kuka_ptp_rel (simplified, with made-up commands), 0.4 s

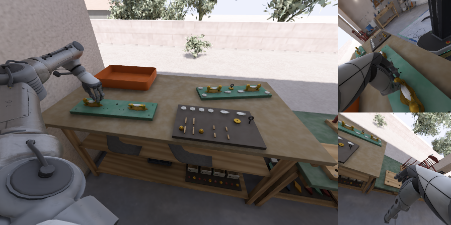R joints 16 136 -14 127 110 -37 35, 502 -450 255, 0 0 -100, 100 0 0, 104, tips 9 -10 133, 25 112 135, 7 113 135, -11 113 131. L joints 54 88 -54 48 132 -100 -103, 484 713 67, 0 0 -100, -19 98 0, 14, tips 16 -34 134, 26 -65 136, 6 -63 135, -11 -46 60. Torso joints 571. Base. Head 29 39. Camera 129 43 482, 68 38 -63, 49 -87 0

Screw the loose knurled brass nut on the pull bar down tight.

R: PTP_REL {A1 -0.29, A2 -0.10, A3 0.24, A4 -0.13, A5 -0.06, A6 -0.05, A7 0.03}
L: PTP_REL {A1 -11.18, A2 13.80, A3 -1.37, A4 21.41, A5 10.13, A6 32.52, A7 28.67}
L: GRIP(19.7)
L: SET_thumb({thumb_x -0.2, thumb_y 2.5, thumb_z 0.1})
L: SET_index({index_x -0.5, index_y -3.9, index_z -0.5})
L: SET_middle({middle_x 0.0, middle_y -3.9, middle_z -0.2})
